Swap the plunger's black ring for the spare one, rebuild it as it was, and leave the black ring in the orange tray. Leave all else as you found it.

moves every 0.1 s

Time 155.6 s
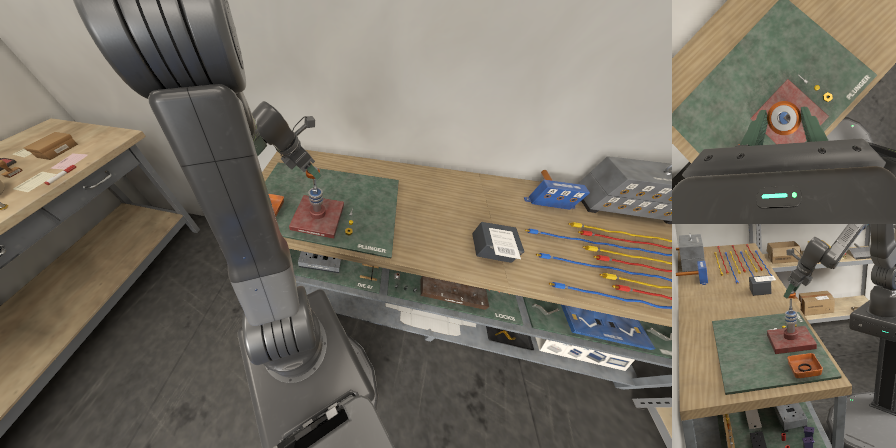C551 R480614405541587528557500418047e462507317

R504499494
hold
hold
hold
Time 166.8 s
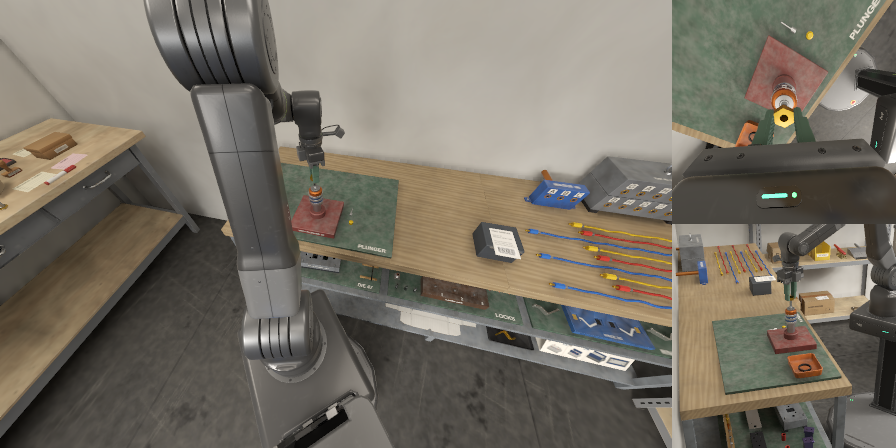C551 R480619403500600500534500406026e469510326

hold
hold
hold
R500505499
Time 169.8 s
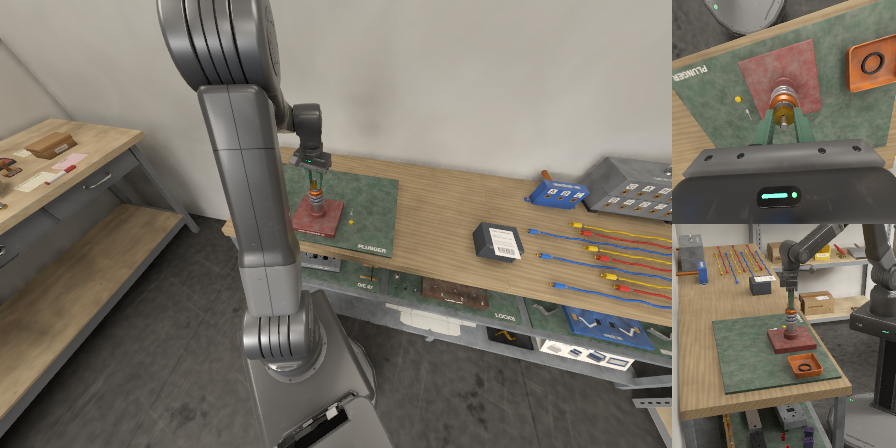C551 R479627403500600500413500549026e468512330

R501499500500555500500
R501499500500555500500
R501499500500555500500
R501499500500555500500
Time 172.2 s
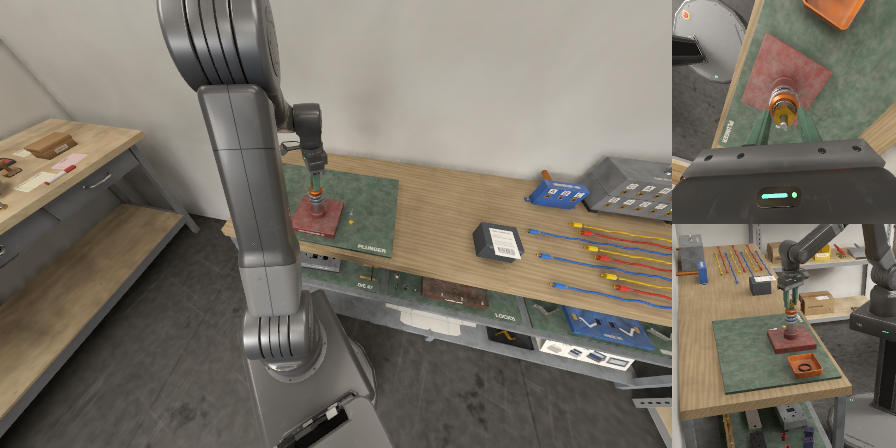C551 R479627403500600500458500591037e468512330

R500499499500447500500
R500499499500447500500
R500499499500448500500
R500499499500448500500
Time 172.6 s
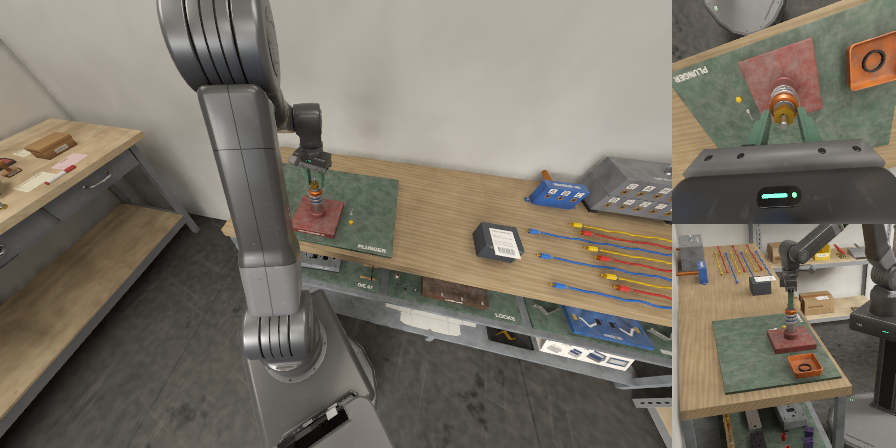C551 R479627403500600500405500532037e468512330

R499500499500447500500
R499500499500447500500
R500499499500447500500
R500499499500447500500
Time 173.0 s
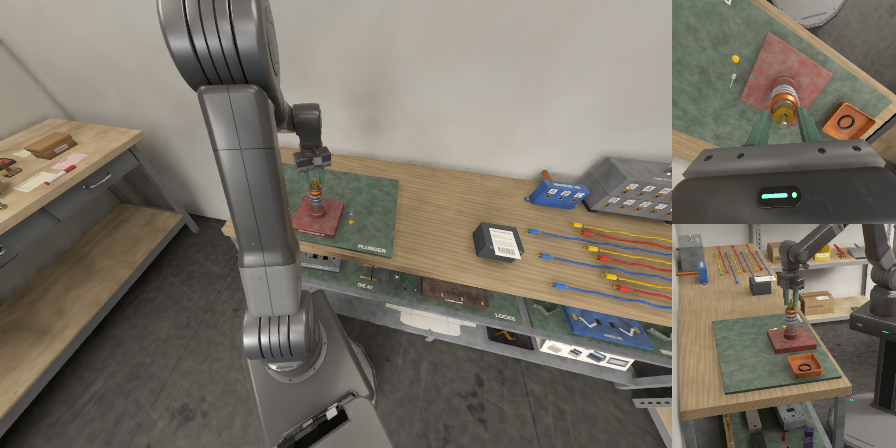C551 R479627403500600500407500463037e468512330

R500499498500447500500
R500499498500447500500
R500499499500447500500
R500499499500447500500
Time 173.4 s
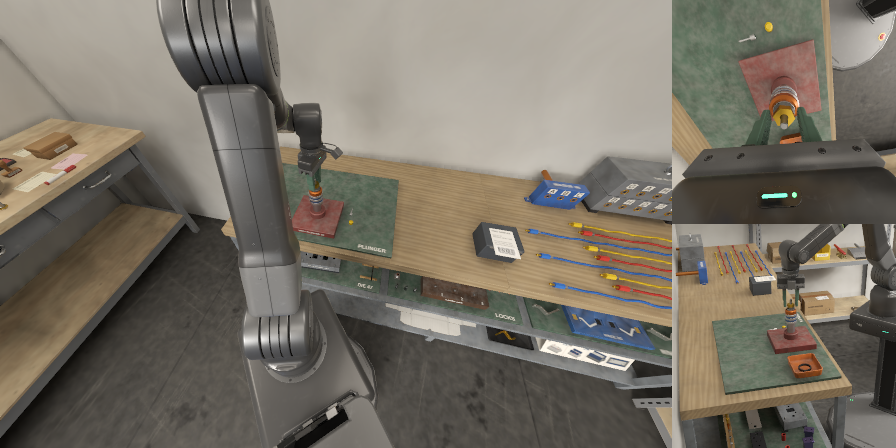C551 R479627403500600500472500404037e468512330

R499500499500447500500
R499500499500448500500
R500499499500448500500
R500499499500447500500
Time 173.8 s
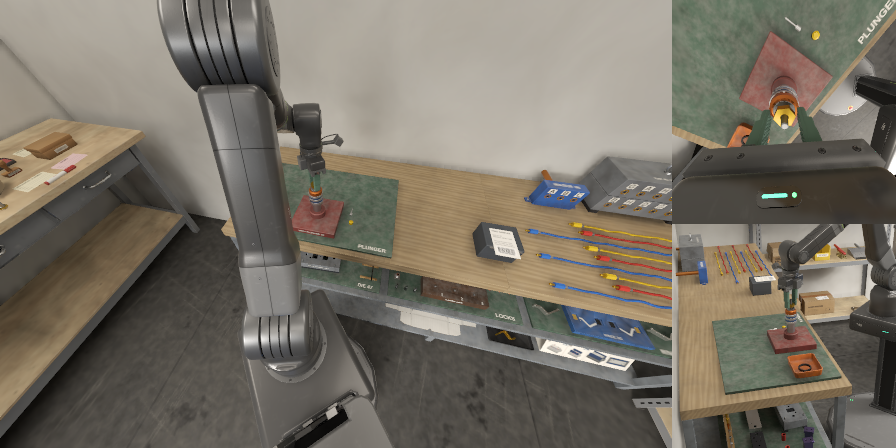C551 R479627403500600500540500408037e468512330

R500499499501451501500
R500499499501469501500
R500499498500489500500
hold
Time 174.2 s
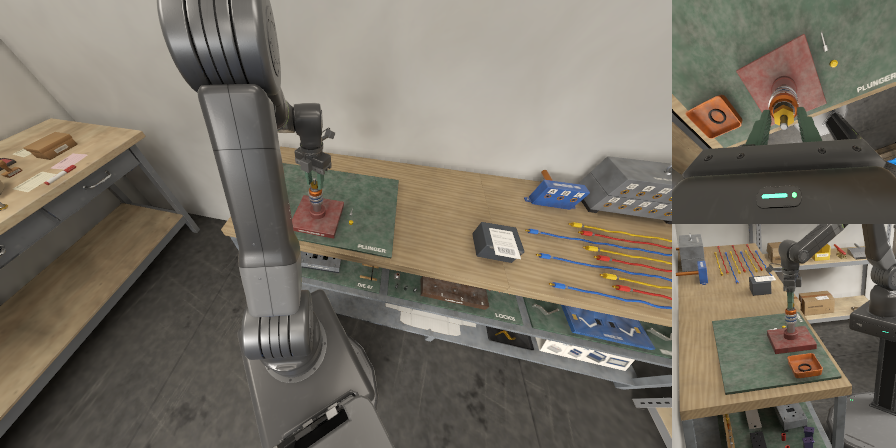C551 R479627403500600500584500446037e468512330

R499500499500500500476
hold
R500499499
hold
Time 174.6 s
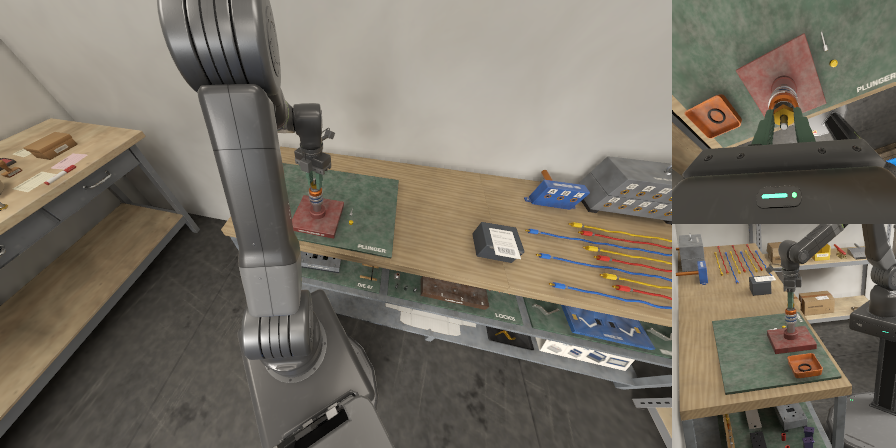C551 R479627403500600500584500446026e468512330

hold
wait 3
R500499499500524500500
R500499499500547500500
R500499499500554500500
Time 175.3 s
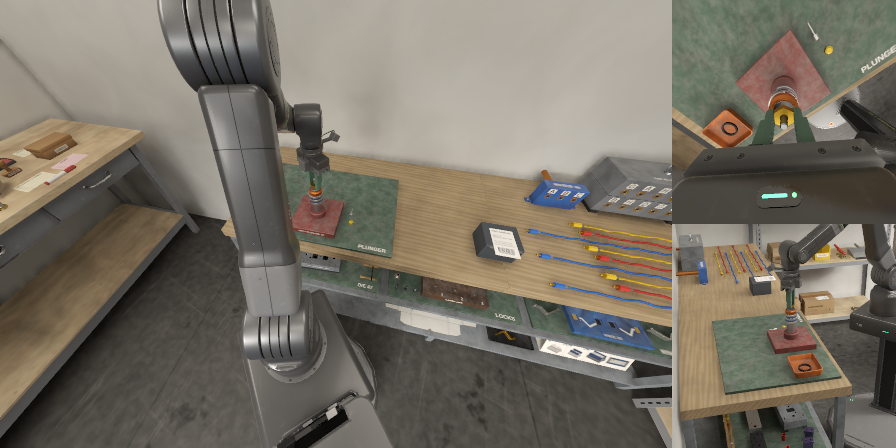C551 R479627403500600500560500420026e468512330

R500499499500554499500
R500499499500555499500
R500499499500555500500
R500499499500555500500
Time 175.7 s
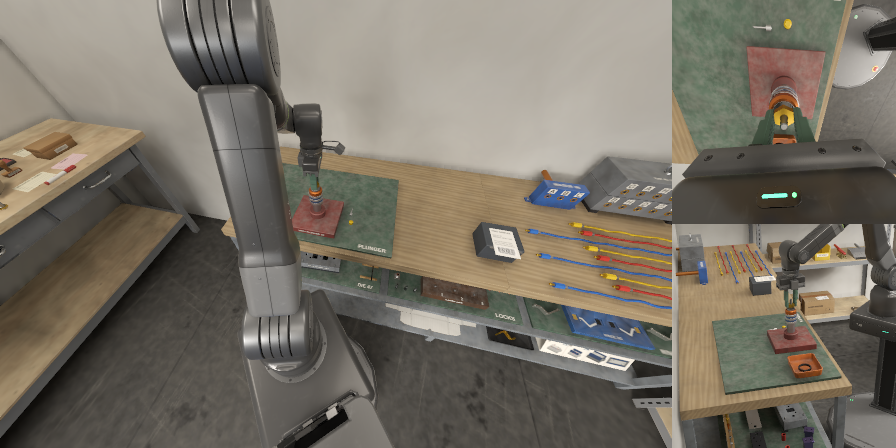C551 R479627403500600500482500402026e468512330

R500499499500555500500
R500499499500555500500
R500499499500555500500
R500499499500554500500
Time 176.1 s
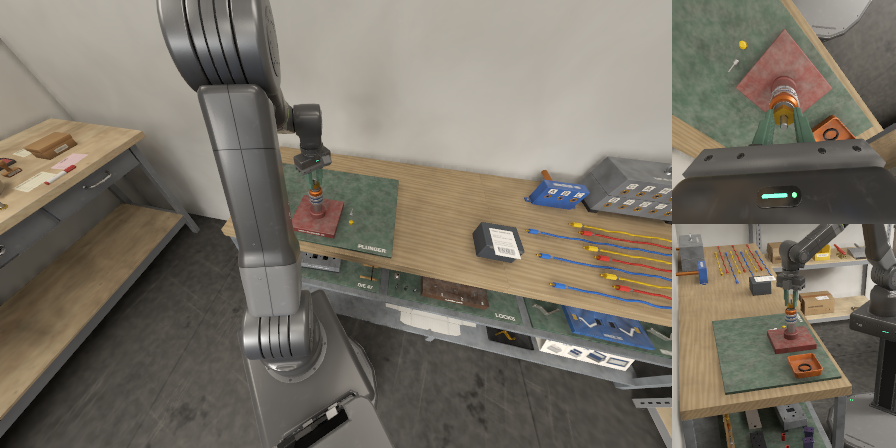C551 R479627403500600500421500439026e468512330

R500499499500554500500
R500499499500555500500
R500499499500555500500
R500499499500555500500
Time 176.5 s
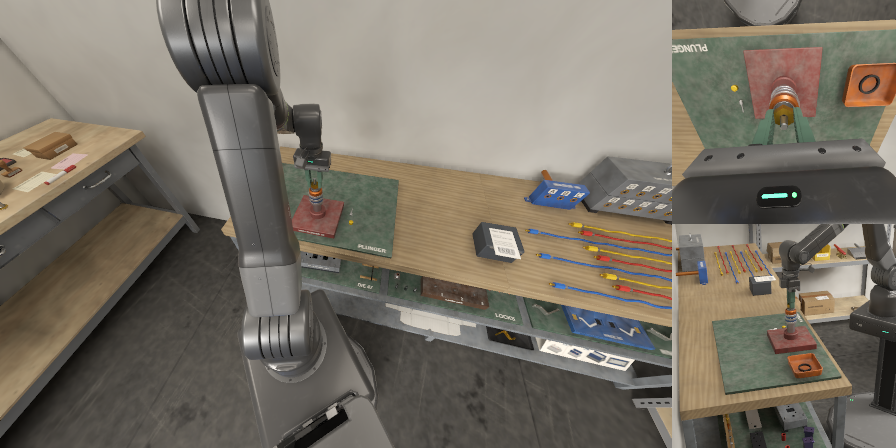C551 R479627403500600500402500518026e468512330

R500499499500555500500
R500499499500555500500
R500499499500555500500
R500499499500555500500
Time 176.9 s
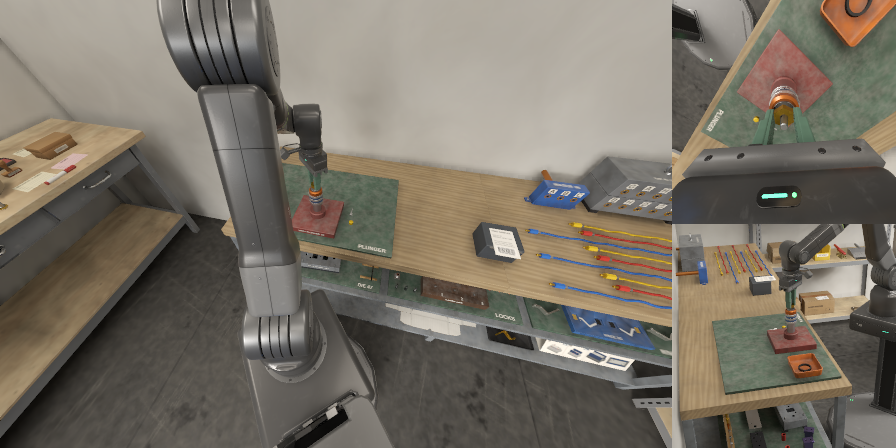C551 R479627403500600500456500590026e468512330

R500499499500555500500
R500499499500555500500
R500499499500555500500
R500499499500555500500
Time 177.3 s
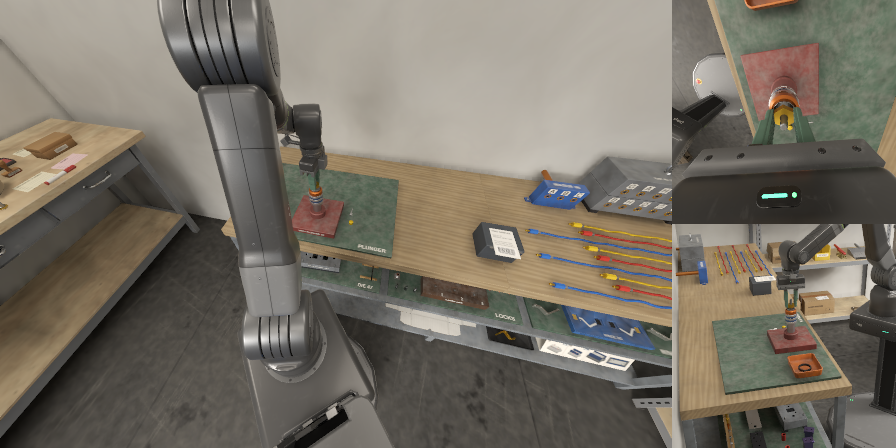C551 R479627403500600500528500596026e468512330

R500499499500554500500
R500499499500554500500
R500499499500551500512
R500499499500532500500
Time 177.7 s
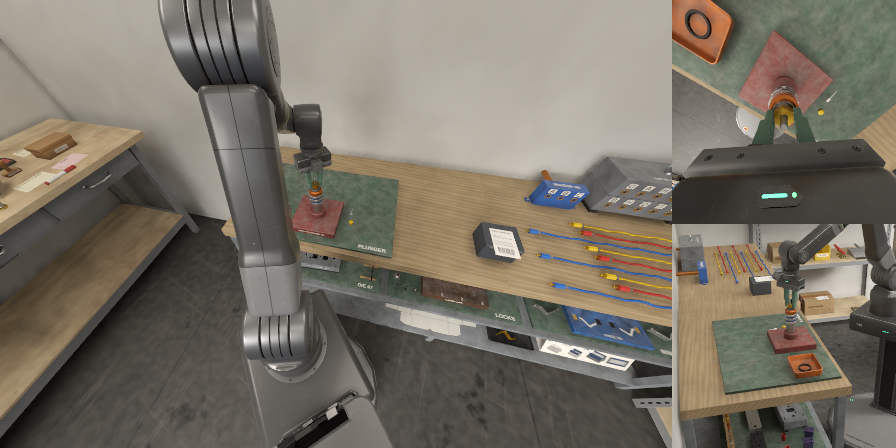C551 R479628403500600500593500537026e468512330

R500499499500511500500
hold
R500499499500496500500
R499499499500478500500
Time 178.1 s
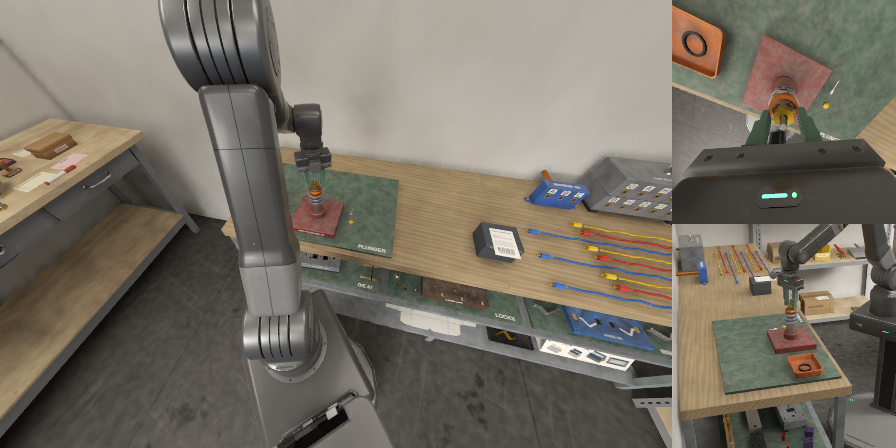C551 R479627403500600500595500530038e468512330

R499499498500458500500
R500500498501449500500
R500500499501447500500
R500499499500447500500
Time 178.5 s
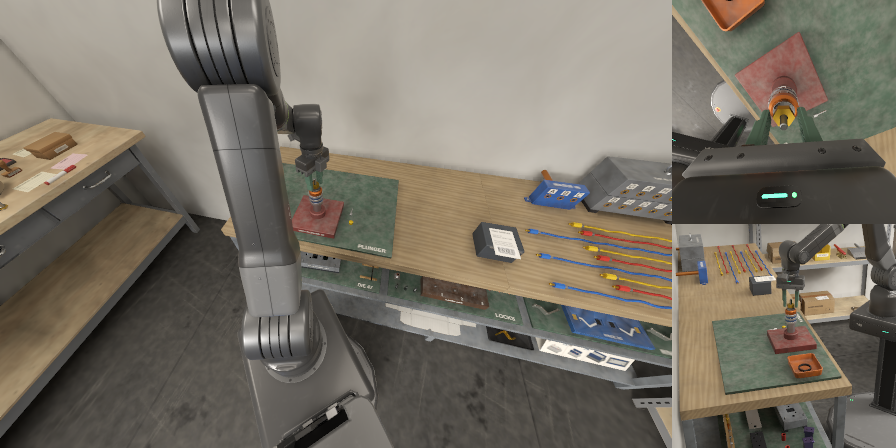C551 R479627403500600500553500585038e468512330

R500499499500447500500
R500499499500447500500
R500499498500447500500
R499499499500447500500
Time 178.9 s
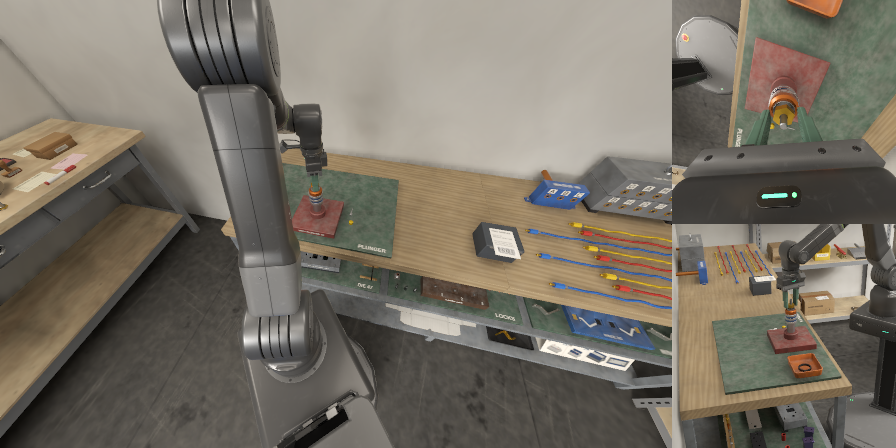C551 R479627403500600500485500599038e468512330

R500499499500447500500
R500500499500447500500
R500500499500448500500
R499499499500448500500
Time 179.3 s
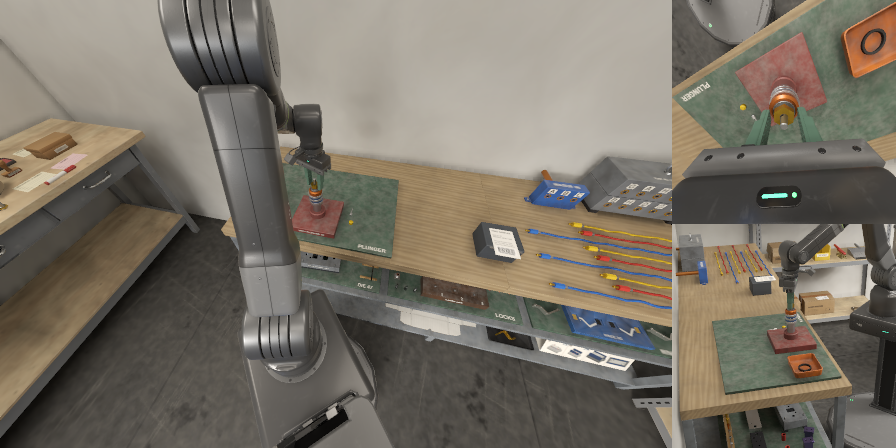C551 R479628403500600500413500550038e468512330

R499499499500447500500
R500499498500447500500
R500499498500447500500
R500499499500447500500
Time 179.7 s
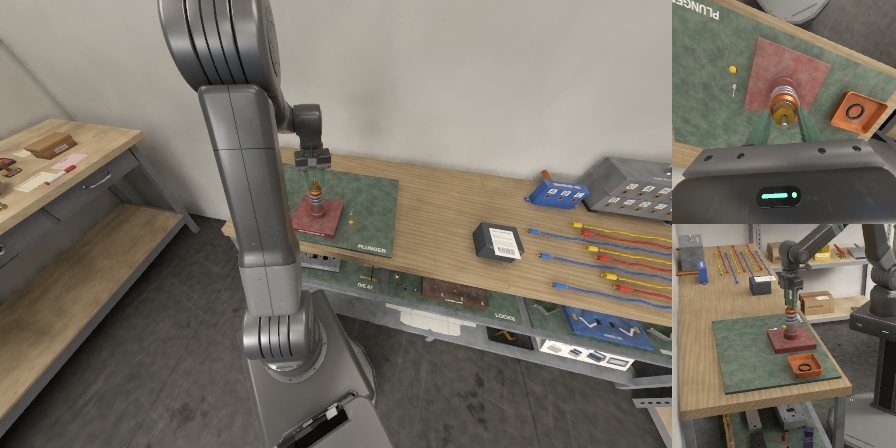C551 R479627403500600500402500481038e468512330

R500499499500447500500
R500499499501447500500
R500499499501447500500
R500500499500447500500
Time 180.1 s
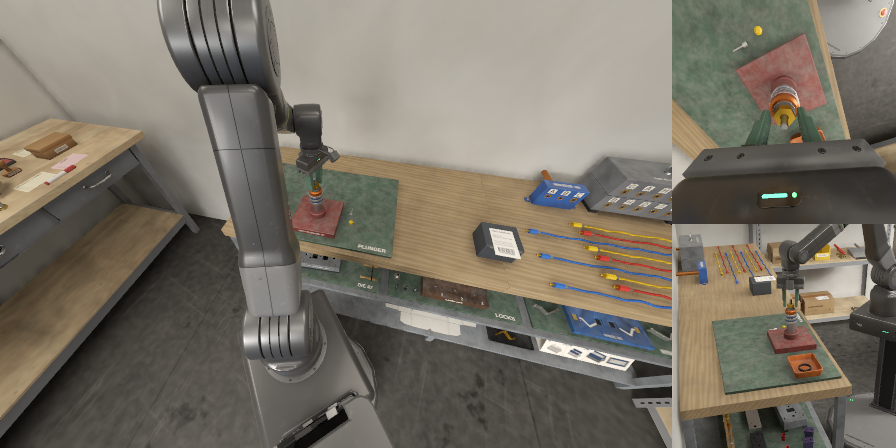C551 R479627403500600500454500411038e468512330

R499500499500447500500
R499499499500448500500
R500499498500448500500
R500499499501447500500
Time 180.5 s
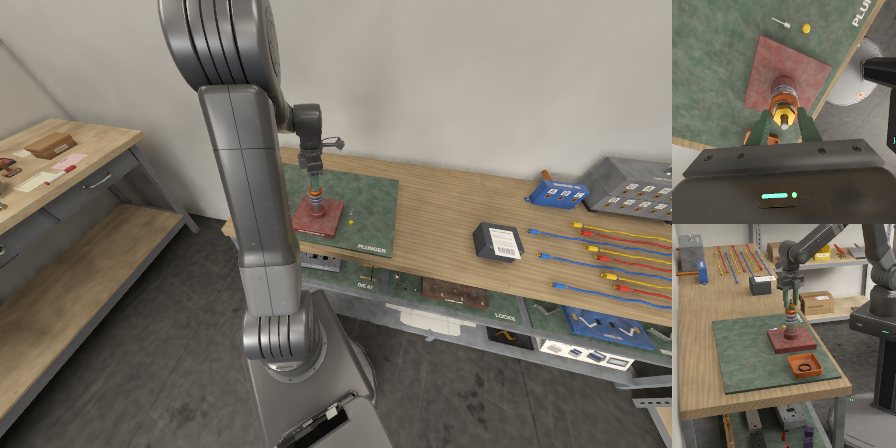C551 R479627403500600500532500405038e468512330

R500499499501450500500
R500499499500469500500
hold
hold
